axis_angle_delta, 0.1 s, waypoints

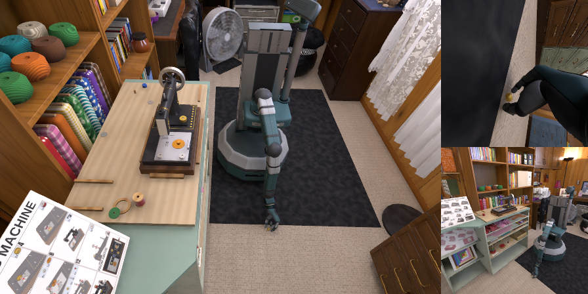R 630 84 17, 57 -42 -71, 60 80 1, 18, tips 15 24 125, 15 70 126, 7 44 74. Base. Camera 1306 -270 1606, -66 1 -75, -1 100 2

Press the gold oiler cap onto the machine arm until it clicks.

position: 0.0 0.0 -0.5; rotation: -0.17 -0.09 0.98 0.2; gripper: 1.8; thumb: 0.0 0.0 0.0; index: 0.1 0.0 0.0; middle: 0.0 0.0 0.0
base: -0.1 0.0 0.0
